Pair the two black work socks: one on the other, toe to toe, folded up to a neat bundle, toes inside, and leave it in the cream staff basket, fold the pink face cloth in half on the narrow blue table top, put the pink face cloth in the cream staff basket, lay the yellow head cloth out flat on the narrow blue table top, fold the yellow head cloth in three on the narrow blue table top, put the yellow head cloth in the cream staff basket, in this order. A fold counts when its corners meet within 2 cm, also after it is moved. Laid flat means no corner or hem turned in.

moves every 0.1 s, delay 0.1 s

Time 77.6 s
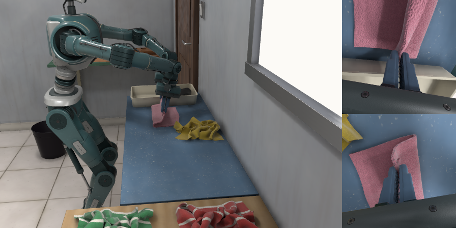C521 R490641614478597498403477489004e453564564 L485642663478597497403477490004e454570723

R511528500500500502514 L511527502501500501514
R506517499 L506518502
R507506500500500499526 L507507501500500499532
R507501501 L507501500
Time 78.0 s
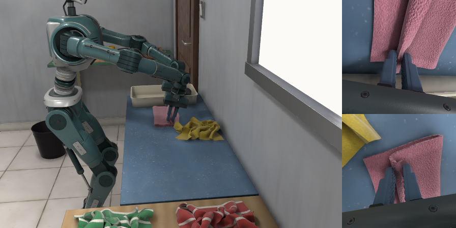C521 R496652614473596497404473489018e457570572 L492652664474597497404474489014e451578712

R507499501500500499520 L507499500500500500524
R510490501502500498500 L510490501502500498500
R512480501504501496520 L512480501505500496523
R507474500508501493500 L508474500508501493500
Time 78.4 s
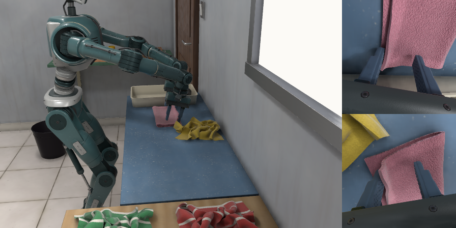C521 R500651614475597498404475489047e458570573 L495651664475597498404475489047e451577708

R499473499511501491524 L500473499511501491524e506474504
R494474499513501490500 L493473499513501490500
R491476500513502490517 L491475499512501490517
R492479500511502491500 L492480499510502491500
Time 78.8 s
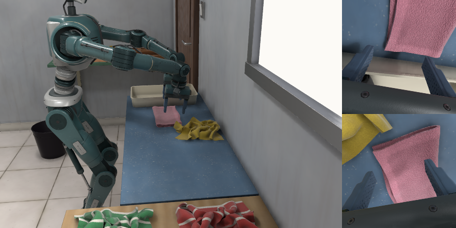C521 R500640614487598513401489488079e452565562 L496640664487598513401488488080e453567709

R494483499509502493500 L494484500509502493500
R496491500 L496491500505501496500
R498497500502500499500 L498497500502500499500
hold
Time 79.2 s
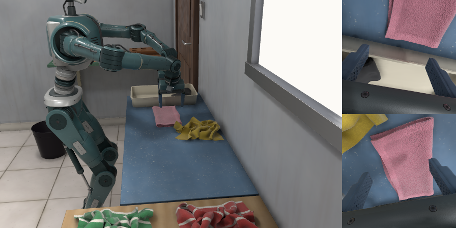C521 R497633614497597525401500490090e443563553 L493633664498597525401500490090e453561710

hold
R505512500494499502460 L503510499495499501460
R511523501488498503460 L506521498489498502460
R515530502486497503461 L508529500486497503461
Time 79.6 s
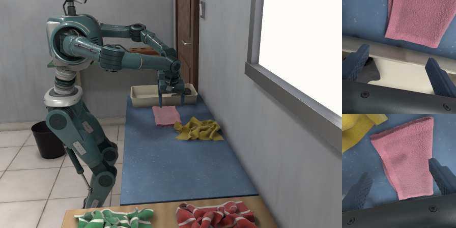C521 R498634614497597523401499489085e445564554 L493634663497597523401500489085e453562710

R514530501486497503500 L507530499486497503500
R511531500488497502500 L505531498488498503500
R508531500491498501500 L504532499490499502500
R505528500495499500500 L503529500494499501500
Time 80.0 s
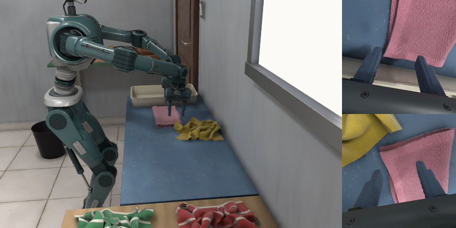C521 R504647615492600504401492485049e455568567 L496647663492600504401493486049e453571715

R501523500498500500500 L501523500
R498513500 L497513498
R495505499500500500489 L495505498500500500489e500498502
R493506499 L493505499500500500500
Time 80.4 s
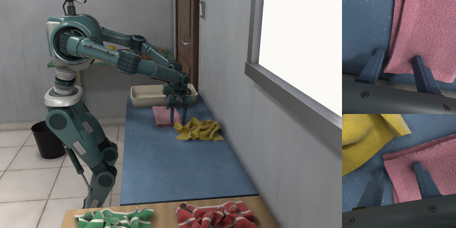C521 R505655615492600499401492485045e457572571 L497655663491600499401491485045e452577715

R492505499500500500482 L493505499500500499483
R493506499 L494505499
R493506499500500500490 L495505499500500500490
R493506498500500500490e498498496 L494506499500500500490
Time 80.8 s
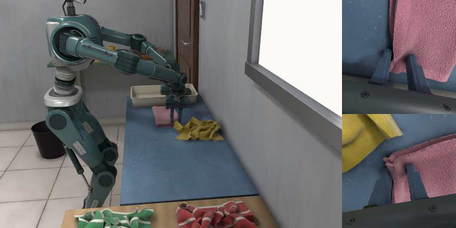C521 R502655615492600499401491485024e456571569 L494655662492600498401492485024e452576717

R494506499500500500491 L495506500500500500491
R495506499500500500493 L496505500501500500493
R497506499500500500495 L498505500501500500495
R497506499500500501495 L499505500501500500495
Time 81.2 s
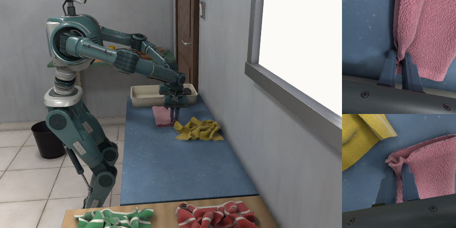C521 R500654614492600498401492485010e455570568 L492655662492600498401492485011e453576718

L499505500500500500495
L499505500500500501495
hold
hold
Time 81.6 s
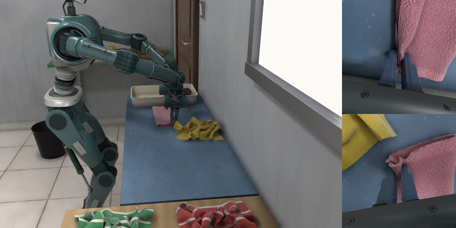C521 R500654614492600498401492485008e455570568 L492655662492600498401492486009e453576718

R496491498501498496500 L493489499501498495500
R494475498502495492500 L487473498502495491500
R493460499502493493500 L482459498501493493500
R493454501501492497500 L479455498500491498500e504469515
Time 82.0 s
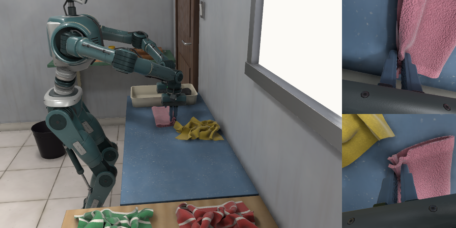C521 R499650614497600499402497482007e453567564 L490650661498600500402498482009e454571723

R495455505500489500500 L476456500500488500500e502469515
R498460510500485500500 L474459502500485501500e501472516
R501465515500482500500e502490502 L473465504499482501500e499476516
R503471519500481500500e509487511 L474471506499481501500e500487509
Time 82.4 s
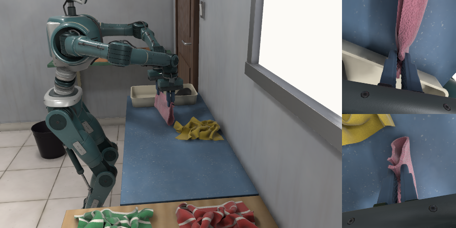C521 R497632616500600500406500466007e450560560 L480632661501600500406501467009e454559730

R503478521499481500500 L475477506499481501500e497483515
R505479523499481500500 L477479506499481500500e497482512
R504482524499481500500 L478482505499481500500e497485511
R505482526499481499500 L479483505499481500500
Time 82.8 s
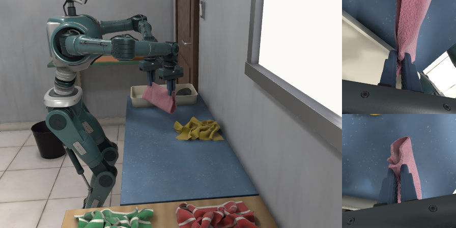C521 R498621624500600499418500442007e454556565 L469621664501600499418500442009e453551736

R503486528498481498500 L481486506499481500500
R503488531498481498500 L483488507499481500500
R504491533498481497500 L484491508499481500500
R504494535498481497500 L485493509499481500500
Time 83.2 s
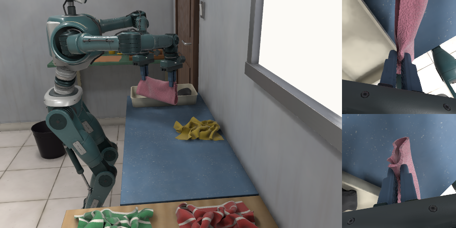C521 R499614636503600497438500422006e459552574 L461615666502600498437500422009e452546741

R503496538499481496500 L487496510500481500500
R503498540499481496500 L489498511500481500500
R502501541498482495500 L491501512500481500500e496494510
R502502542498482495500e509497535 L492502513500482500500e496495511
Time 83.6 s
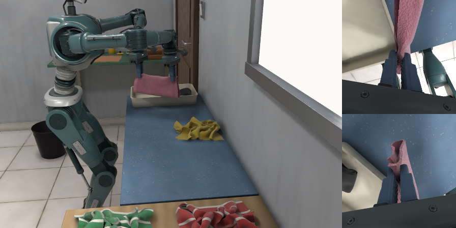C521 R501612652509600496461500408006e464551586 L456613670504600499461500408008e450544745

R501501543499482495500e507496534 L494503514500482500500e496497510
R500500543500481495500 L495503513500481500500e496498511
R499503544500481495500 L495505513500481499500
R498507544500482495500 L496510514500482499500
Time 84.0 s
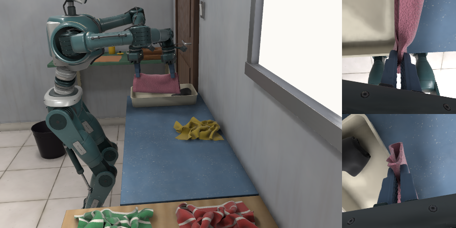C521 R501613670517599498486500401006e467550601 L453614676504600500486500401007e448542749

R497517542500484496500 L497521515500484499500
R497528536501487496500 L498533515500487499500
R497538527501492497500 L498542515500492499500
R498542520 L498546516e499524510
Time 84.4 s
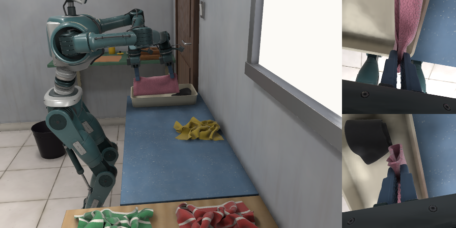C521 R499620687523597502509500400006e468555615 L451622682506600501509501400007e448546753

R497543522 L497544522e496521514
R497539528 L497540529e492519519
R496534535 L496535535
R496532537 L496532537
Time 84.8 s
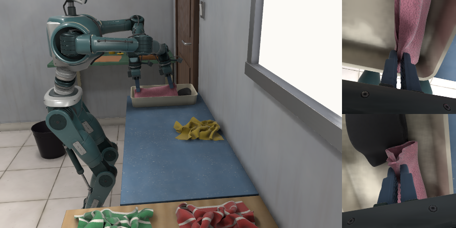C521 R498637697524597503512500401006e466565626 L450640690506600501512500401007e446555759

R496524534 L497524533
R497517527500500499512 L497517527500500499511
R498508517 L498509518
R499502510501500500524 L499503510500500500522
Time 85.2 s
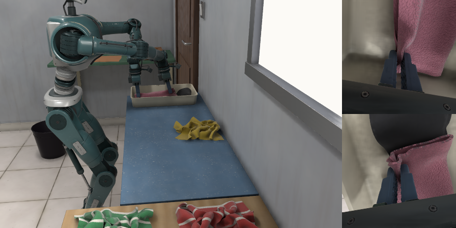C521 R497648711524597502512500401012e460573642 L449651704507600501512500401014e439561770

R500500506 L500500506
R500498505500499500514 L500497506501500500515
R499488504 L499484505e497487505
R499476502500500500522 L499469501500500500521
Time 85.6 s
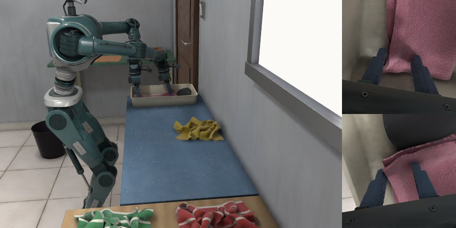C521 R496648714524597503512500401041e458574645 L448651708507600501512500401042e437560773

R498465495 L499457494
R497460487500500500540 L497454487500500500539e500472498
R497457481 L496454481e505471488
R497460479 L496459479
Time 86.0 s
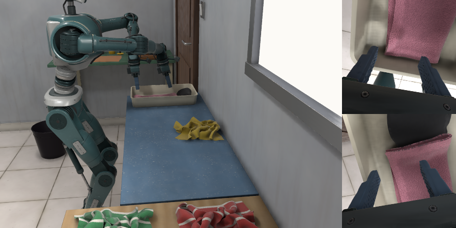C521 R495635713524597503512500401068e461565641 L447635706507600501512500401069e435551774

R498475486 L497475486
hold
L500500500
hold
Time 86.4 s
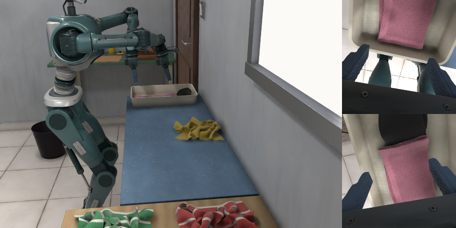C521 R494624707524597503513500401090e464559633 L446624700507600501512500401090e437544770

hold
hold
R500500500
R500500500500500500503 L501500500500500500503
R505500492 L506501493
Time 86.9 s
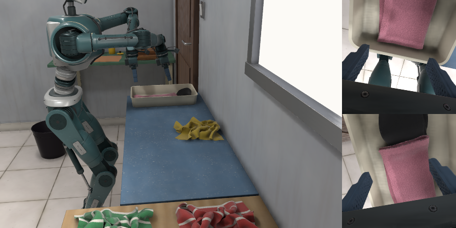C521 R494624707524597503513500401090e464559633 L446624700507600501512500401090e437544770

R512501481500500501506 L513502484500500500503
R519503469 L521502475
R523504462500500502504 L526503470500500500504
R525504457 L529503467
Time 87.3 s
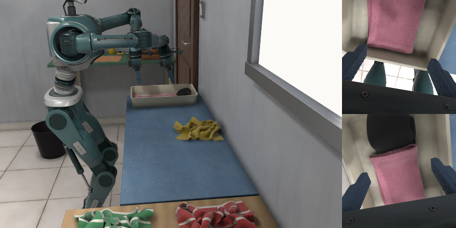C521 R500625698523597503513500401100e466559627 L453625693507600501512500401099e441545765

R526503456500501502504 L529503467500500499504e517504465
R526503456499500502500 L530503466e515503464
R526503457499500502504 L530503466500500499504
R526504457 L530503466
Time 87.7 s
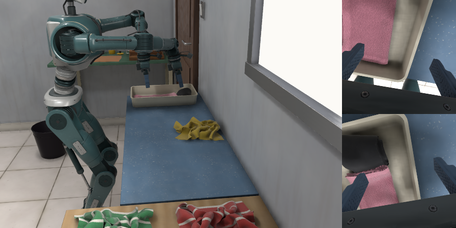C521 R511626680520598502512500401108e468559614 L465626679507600502512501401107e449547750

R526503457500500502500 L529503467
R524503460 L527503469499500499500
R521502466500501501500 L523503473
R513502478 L516502483500500498500
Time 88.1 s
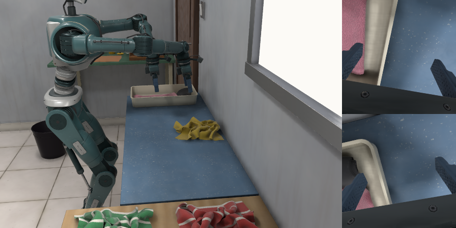C521 R522628663518598502512500401108e468561603 L477628666508600501512500401108e453551736

R506501491 L507500493
hold
hold
hold
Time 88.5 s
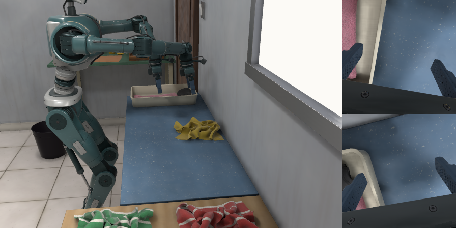C521 R524628659518598502512500401108e468561601 L480628663509600501512500401108e454552731

B500499500
B500496500
B500492500
B500488500
B500484500
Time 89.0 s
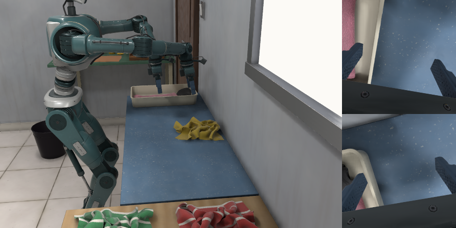C521 R525628657518598502512500401108e468561599 L480628661509600501512500401108e454552729

B500481500
B500477500
B500474499
B500471499
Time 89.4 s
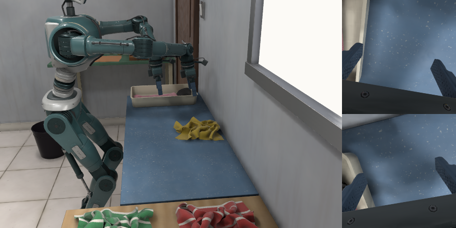C521 R525628650518598502511500401108e469561592 L481628654509600501512500401108e455552722

B501469500
B501467500
B500465500
B500463499
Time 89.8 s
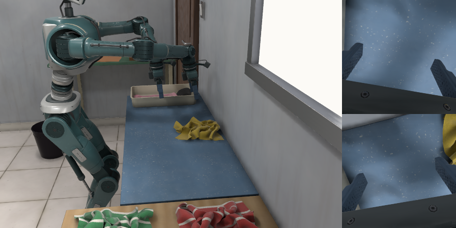C521 R527628637518598502511500401108e470561579 L483628641509600501512500401108e457552709

B500461499
B500460499
B500460500
B500460500
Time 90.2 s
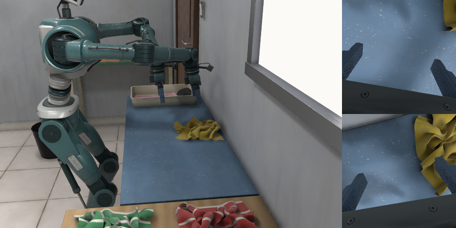C521 R529628620518598502511500401108e472561563 L485628624509600501512500401108e459552693

B500460500
B501461499
B501462499
B500463500
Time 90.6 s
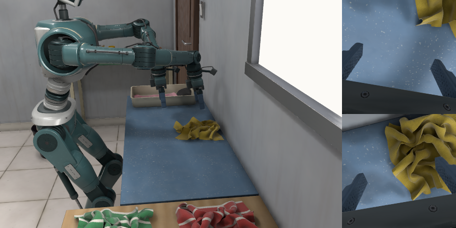C521 R531628603518598502511500401108e474561546 L487628607509600501512500401108e461552676

B500464500
B500466500
R500500500 B500469499
B500472500
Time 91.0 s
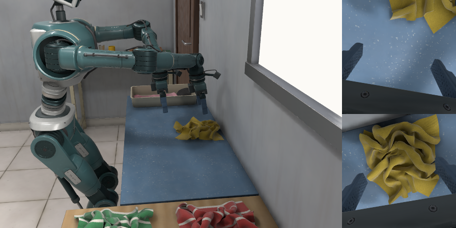C521 R533628588518598502511500401108e476561531 L489628592509600501511500401108e463552661

B500475500
B500478500
B500481499
B500484500
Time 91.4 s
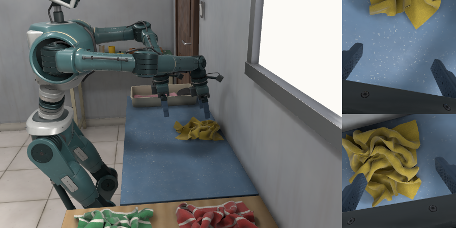C521 R534628577518598502511500401108e477561520 L490628581509600501511500401108e464552650

B500488500
B500492500
hold
hold
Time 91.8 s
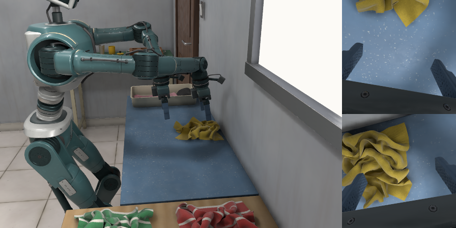C521 R535628572518598502511500401108e477561514 L490628576509600501511500401108e465552644

hold
hold
hold
R505507499501499498460 L505507499500506497460
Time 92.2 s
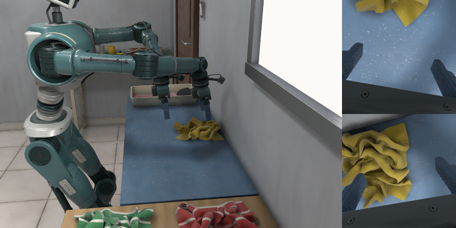C521 R535628572518598502511500401108e478561514 L490628576509600501511500401108e465552644

R510515498502498495460 L511515498500513494460
R513520497503497494460 L514520498500517493460
R514519497503497493460 L515519498500517493460
R514520497503497493460 L514519498500517493460
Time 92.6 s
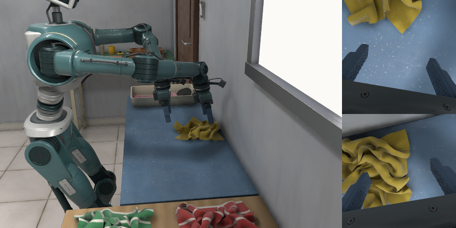C521 R538633571523597505513502401089e477564513 L494633575516599499496500400087e465555644

R515520498504497493460 L514520498499517492460
R514520498504496494460 L514520497498517492462
R514520498503496494500 L515521498498517493500
R513525498503497494500 L514525498498516494500e499513502
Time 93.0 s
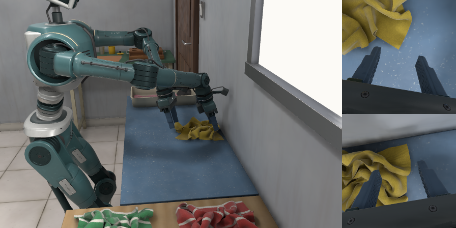C521 R544641570531594511519506402053e476570512 L500641574525597493472500404051e465560645

R511529498503498494500 L512529499497514495500e499516501
R507528499502498496500 L507529499498509496500
R504523500 L503524500499504498500
R501514503 L502514502
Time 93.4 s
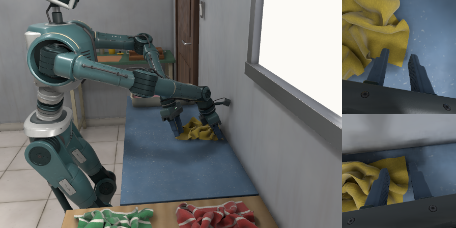C521 R549653569538591516523508403031e475577514 L505653574530594484454500411031e465567645

R500508504500500500491 L502505504500500500491
R499508506 L503505506
R499508508501500501481 L504505507500499501482
R498507510 L503505506500500501500
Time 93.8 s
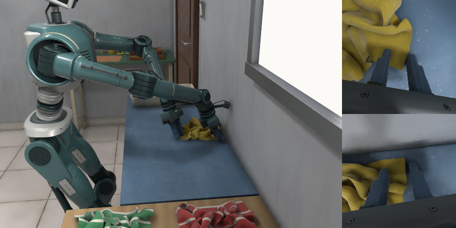C521 R549654570539591515523506403032e475578516 L506655575531594484453501412022e464568645

R498507512502499501467 L502505504500500501493
L502504504500500501494
R498506508
L500504501500499501495
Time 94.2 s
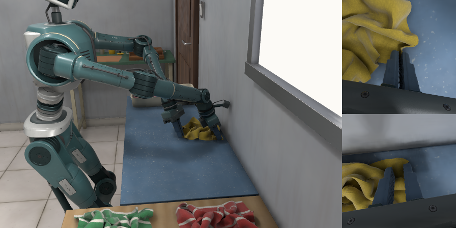C521 R549654572539591515523507403010e475578517 L507655577531594484452500412004e464568647

hold
hold
hold
R496491501498501501500 L494488502
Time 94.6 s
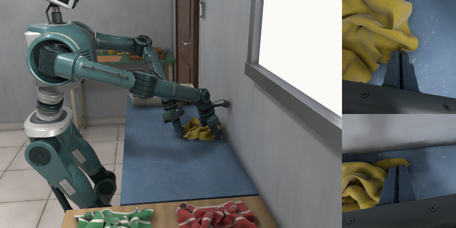C521 R549654573539591517523508403003e475578517 L507655577531594484453500412002e464568647

R493475502496502500500 L488472503e501477510
R492458505495503500500 L483458503
R490450506495503500500 L477454503501499502500
R489449509496504502500 L472454504501498503500
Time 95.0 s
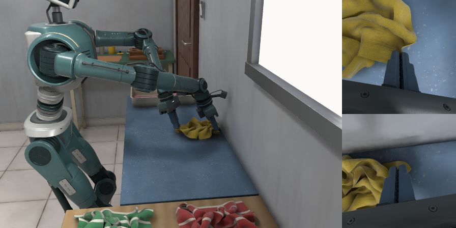C521 R546642574539591511520503402002e476572515 L501643578530594484453500412002e464561650

R489452511497504503500 L468457504502497504500e496468511
R490458511499504503500 L464459504502496505500e495467508
R491463510499504502500 L463459503503496506500e495471505
R491466509500504503500 L463459503503496506500e494473505
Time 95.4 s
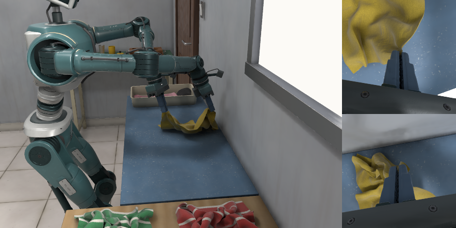C521 R541623578537593506515500401003e478560516 L488625579526596487457500410002e463548656

R492466510500503503500 L462459503502495506500e493474504
R492465510500503503500 L462460504502495505500e492474504
R491463510499504503500 L463460505502496505500e491475504
R490460510499507503500 L464460510502498506500e489477510
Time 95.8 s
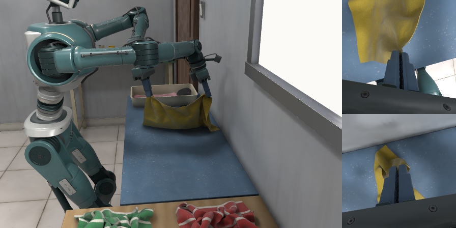C521 R538608582533594503510500400003e478553518 L472608581520598492462500407002e459536658

R490457509500509504500 L466461517502501505500e486479517
R491461506500512505500 L472465528502506504500e482483529
R493468501500514505500 L477469536502509504500
R495477498500516505500 L485477542501511503500
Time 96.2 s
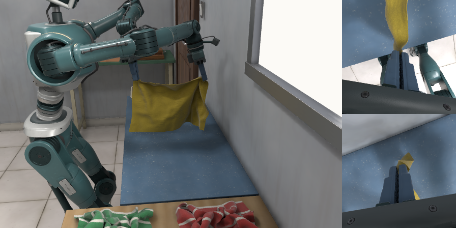C521 R534592585528596499495500400003e477544523 L459592589514599494458500409002e453527665

R497484496501518505500 L492484544501513503500
R498492493501519504500 L498492545502514502500
R499497491501519503500 L503497545502514502500
R501500490501519503500 L508501545502513502500
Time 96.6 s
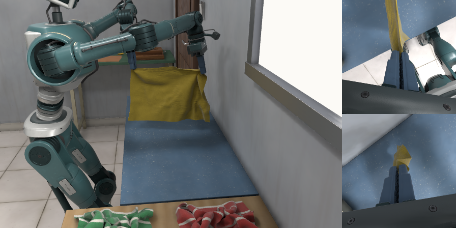C521 R532586583520598494470500405003e476541527 L456586608510599493442500418002e443530684

R502501489501519503500 L512502545502513502500
R502502489501519503500 L517502544502514501500
R503502488501519502500 L520502543503514502500e478513521
R503502487501519502500 L524503541504514502500e483510515
